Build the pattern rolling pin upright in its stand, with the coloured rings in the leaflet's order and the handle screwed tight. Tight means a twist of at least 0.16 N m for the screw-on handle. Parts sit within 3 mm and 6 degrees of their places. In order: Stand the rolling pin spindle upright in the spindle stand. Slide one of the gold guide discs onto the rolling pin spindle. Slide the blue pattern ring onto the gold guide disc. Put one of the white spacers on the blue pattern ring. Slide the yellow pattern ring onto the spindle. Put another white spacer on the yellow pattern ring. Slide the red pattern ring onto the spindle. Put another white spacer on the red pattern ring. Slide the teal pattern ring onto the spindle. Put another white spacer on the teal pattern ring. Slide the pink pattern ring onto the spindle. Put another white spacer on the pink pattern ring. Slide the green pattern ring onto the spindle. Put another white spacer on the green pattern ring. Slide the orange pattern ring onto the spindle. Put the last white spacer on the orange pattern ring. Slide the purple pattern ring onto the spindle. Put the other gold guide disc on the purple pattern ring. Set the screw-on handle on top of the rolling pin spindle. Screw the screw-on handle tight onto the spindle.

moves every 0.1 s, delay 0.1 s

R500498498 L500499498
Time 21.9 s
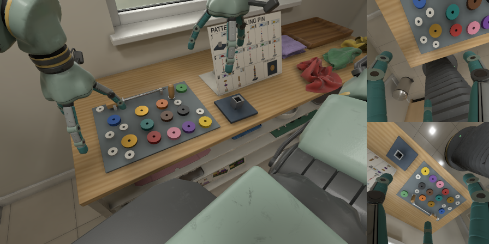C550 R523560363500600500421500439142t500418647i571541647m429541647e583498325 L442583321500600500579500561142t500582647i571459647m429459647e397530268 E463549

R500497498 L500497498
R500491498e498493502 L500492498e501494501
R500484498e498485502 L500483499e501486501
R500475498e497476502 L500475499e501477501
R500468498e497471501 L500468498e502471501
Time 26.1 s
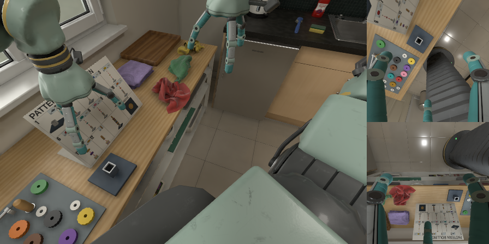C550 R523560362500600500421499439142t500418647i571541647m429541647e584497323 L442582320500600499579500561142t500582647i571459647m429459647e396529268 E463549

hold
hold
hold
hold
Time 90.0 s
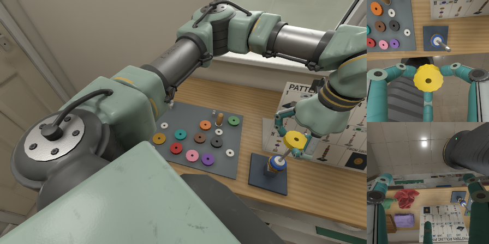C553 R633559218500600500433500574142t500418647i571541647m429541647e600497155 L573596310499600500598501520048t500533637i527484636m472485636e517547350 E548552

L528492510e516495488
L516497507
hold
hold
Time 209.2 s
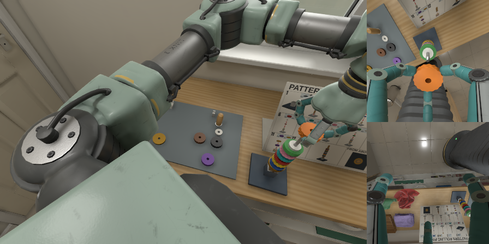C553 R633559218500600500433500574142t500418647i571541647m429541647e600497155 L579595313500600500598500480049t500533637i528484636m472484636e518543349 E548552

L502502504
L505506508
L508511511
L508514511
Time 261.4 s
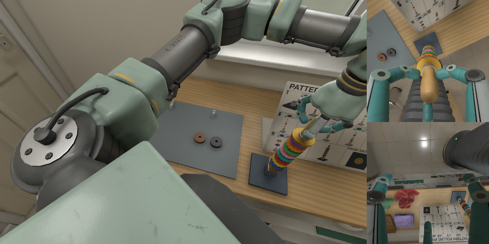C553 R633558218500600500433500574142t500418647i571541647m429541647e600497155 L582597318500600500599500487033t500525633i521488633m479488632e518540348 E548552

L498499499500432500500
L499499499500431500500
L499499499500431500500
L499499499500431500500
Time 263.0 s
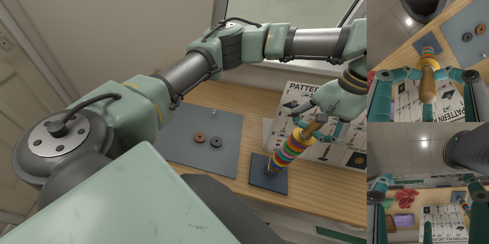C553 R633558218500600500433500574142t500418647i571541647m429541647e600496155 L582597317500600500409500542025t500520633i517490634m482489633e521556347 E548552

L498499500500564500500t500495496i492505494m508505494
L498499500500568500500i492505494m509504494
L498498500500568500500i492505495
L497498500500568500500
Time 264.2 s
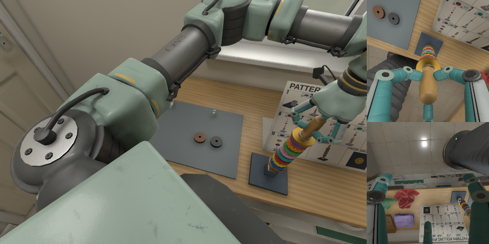C553 R633558218500600500433500574142t500418647i571541647m429541647e600496155 L582597317500600501592500540023t500520632i516491632m482491632e518539348 E548552

L498498501500569500500
L498498500500569500500
L498498500500568500500i493506495
L498498500500568500500
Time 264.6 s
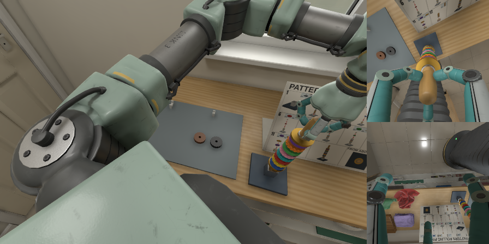C553 R633558218500600500433500574142t500418647i571541647m429541647e600497155 L582598318500600501593500464023t500520632i516491632m482491632e518536347 E548552

L498498500500569500500
L498498501500569500500
L498498501500569500500
L499498500500568500500e501496498
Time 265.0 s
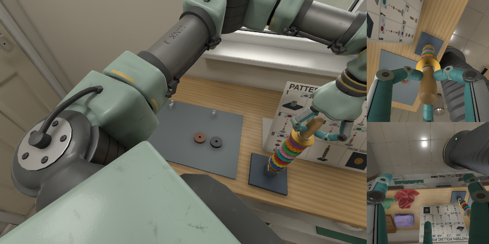C553 R633558218500600500433500574142t500418647i571541647m429541647e600497155 L582598318500600501540500409023t500520632i516491632m482491632e518532347 E548552

L499498500500568500500
L499498500500569500500
L499498500500569500500
L499498500500569500500
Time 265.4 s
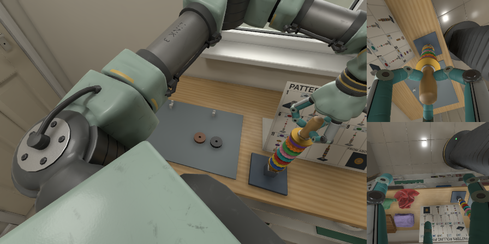C553 R633558218500600500433500574142t500418647i571541647m429541647e600497155 L582598318501600500464500407023t500520632i516491632m482491632e518530346 E548552

L499498500500568500500
L499498500500568500500
L498498500500565500500
L498498500500547500500
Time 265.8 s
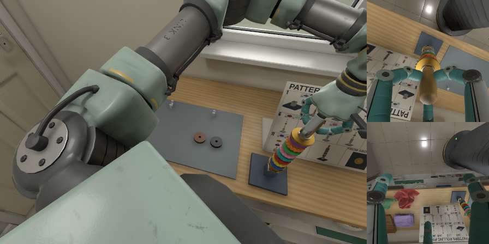C553 R633558218500600500433500574142t500418647i571541647m429541647e600497155 L583598318500600500409500458023t500520632i516491632m482491632e518527345 E548552

L498498500500526500500
hold
hold
hold
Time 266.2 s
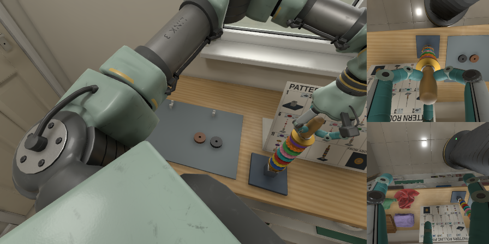C553 R633558218500600500433500574142t500418647i571541647m429541647e600497155 L583598318500600500402500479023t500520632i516491632m482491632e518527345 E548552

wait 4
L498497500
hold
hold
L498497499500493500500t500497499i497503498m505502498
L498497499500484500500t500500499i499500500m501500500
L498498499500465500500t500502500i501499500m499499500
L498498500500448500500t500503499i502498499m497499499
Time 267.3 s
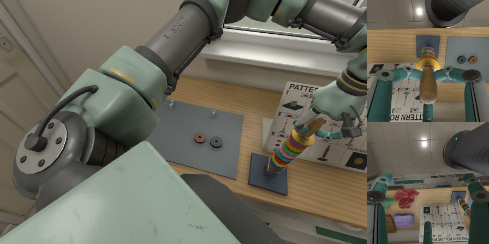C553 R633558218500600500433500574142t500418647i571541647m429541647e600497155 L582598317500600500405500469025t500521632i518491633m482490633e518527345 E548552

L498499501500435500500t500503500i502498499m497499499
L497499501500430500500e501511503
L497499500500429500500m499500500
L497499500500429500500
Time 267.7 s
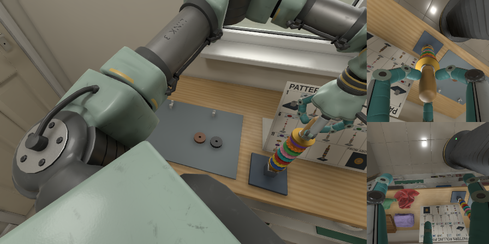C553 R633558218500600500433500574142t500418647i571541647m429541647e600497155 L583597318500600500440500420030t500524632i520489632m479489632e518528346 E548552

L497499500500429500500
L497499500500428500500
L497499499500428500500
L498499500501428500500
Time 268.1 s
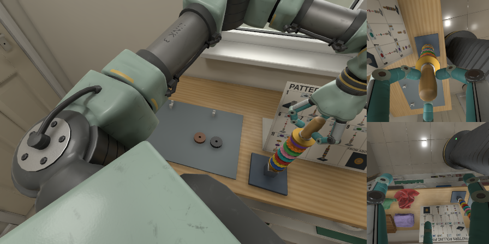C553 R633558218500600500433500574142t500418647i571541647m429541647e600497155 L582598318500600500516500401031t500524632i520489632m479489632e518531347 E548552

L498499499500429500500
L498499500500429500500e504515501
L498499499500429500500
L498499500500428500500
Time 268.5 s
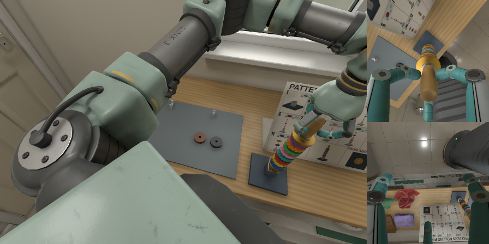C553 R633558218500600500433500574142t500418647i571541647m429541647e600497155 L582598318500600500588500453031t500524632i520489632m479489632e518536348 E548552

L498499499500428500500
L498499499500428500500i501500500
L498499499500429500500
L499499499500429500500
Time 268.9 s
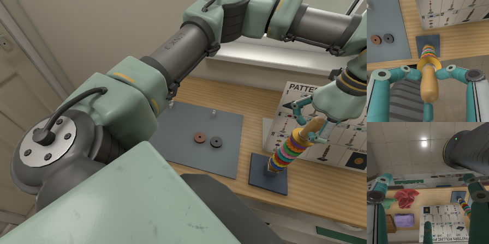C553 R633558218500600500433500574142t500418647i571541647m429541647e600497155 L582598317500600500595500532031t500524632i520489632m479489632e518540348 E548552

L499499500500429500500m500499500
L499499499500428500500i500499500e506517498
L499498499500428500500
L499499499500428500500
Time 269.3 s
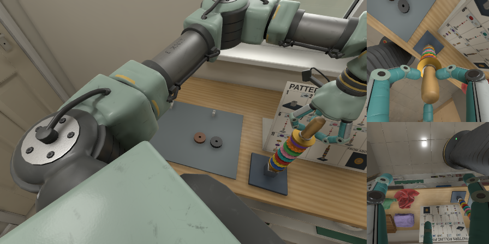C553 R633558218500600500433500574142t500418647i571541647m429541647e600497155 L582598317500600500551500586032t500524632i521489632m479488632e519543348 E548552

L499498500500429500500m500500501
L499499500500429500500i501500501
L499499500500429500500
Re502499503 L499499500500429500500t500496500i497502500m503502500e505520497
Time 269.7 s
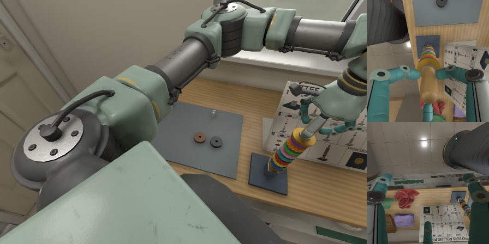C553 R633558218500600500433500574142t500418647i571541647m429541647e600496155 L582597317500600500463500593032t500524632i521488632m479488633e520550348 E548552

L499499501500429500500t500495501i496502500m504502500
L499499501500436500500i495502500m505502500
L498499501500472500500t500502500i496502500m502501500
L498499500500515500500t500500499i498501499m502502499
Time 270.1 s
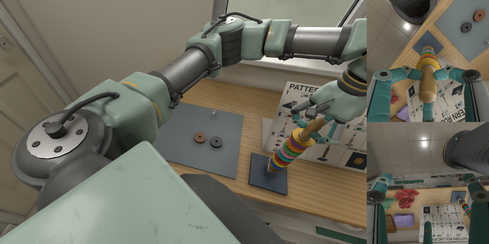C553 R633558218500600500433500574142t500418647i571541647m429541647e600496155 L583598317500600500409500540025t500520633i518490633m482489633e521555347 E548552

L497499500500549500500t500497497i495502496m505504496
L497499499500564500500i494503496m507504496
L497499500500568500500t500495498m507503496
L498498500500569500500t500495498i495505497m507503496
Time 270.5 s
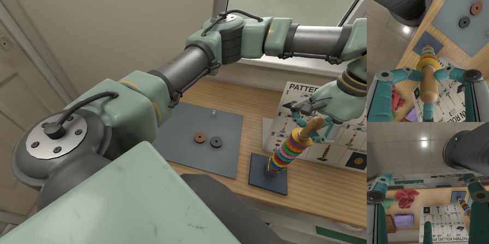C553 R633558218500600500433500574142t500418647i571541647m429541647e600496155 L582598317500600500438500578024t500521632i516490632m483491632e520550348 E548552

L498498500500569500500t500495497i494505496m508503495
L498498500500569500500t500495497m508504495e500487499
L497498500500568500500
L497498500500568500500
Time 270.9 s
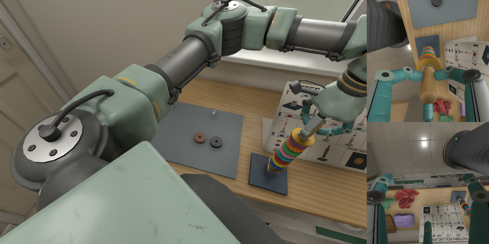C553 R633558218500600500433500574142t500418647i571541647m429541647e600497155 L582598317499600500512500599023t500520632i516490632m483490632e519545348 E548552

L497498500500568500500i494506495
L498498500500569500500
L498498500499569500500
L498498500499569500500
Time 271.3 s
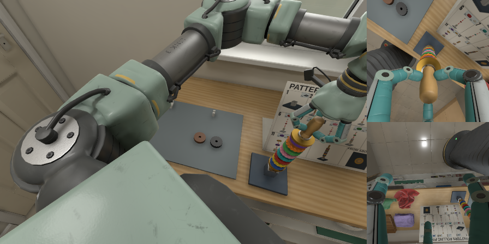C553 R633558218500600500433500574142t500418647i571541647m429541647e600496155 L582598317499600501578500563023t500520632i516491632m483491632e519540348 E548552

L498498500499568500500
L498498501500568499500
L498498501500568499500
L498498501500569499500
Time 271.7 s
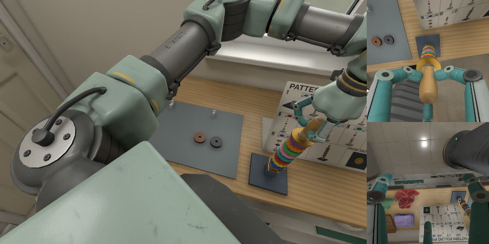C553 R633558218500600500433500574142t500418647i571541647m429541647e600496155 L582598317500600500599500490023t500520632i516491632m483491632e518536347 E548552

L498498501500569500500
L498498500500569500500e502493497
L499498500500569500500
L499498500500569500500
